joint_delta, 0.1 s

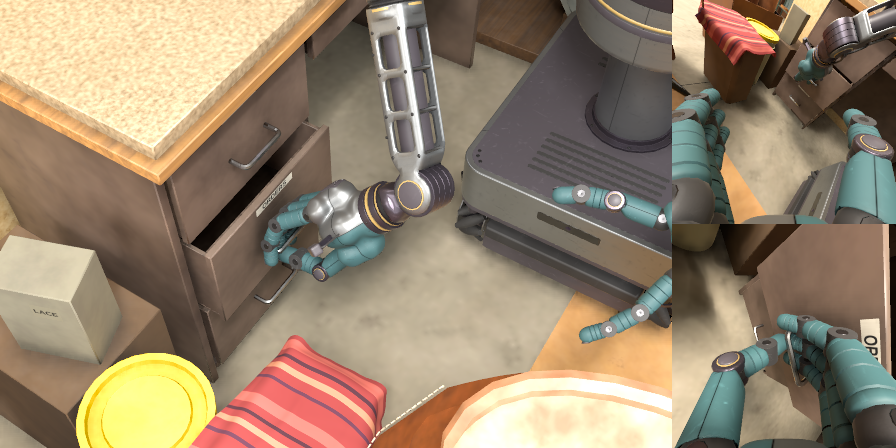R joints 31 104 27 60 45 -72 -11, 746 -405 362, 24 -68 -69, -22 -74 64, 0, tips 0 -6 228, 37 1 229, 0 14 234, -37 11 233. L joints 23 93 -23 93 -75 -80 109, 573 89 485, 51 -80 -30, -64 -59 49, 202, tips 0 120 232, 37 -117 234, 0 -117 234, -37 -117 234. Torso joints 12. Camera 1483 238 1696, -50 -35 -79, -55 83 -3

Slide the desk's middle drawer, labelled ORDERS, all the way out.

R471522531498508468506500t500518490i500497499m500484494r500488495 L500502501499501500499500 T501
